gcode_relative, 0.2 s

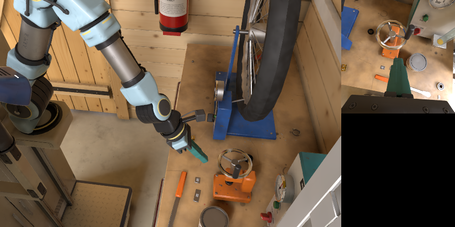R 86 -669 999, 2 -57 -82, -99 -13 7, 0. Camera -390 -639 1715, 66 9 -74, 13 -99 -1

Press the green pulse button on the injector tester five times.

G91 G1 X-34.4 Y-29.4 Z-14.9 A-2.0 B-0.3 C0.2 S0.0
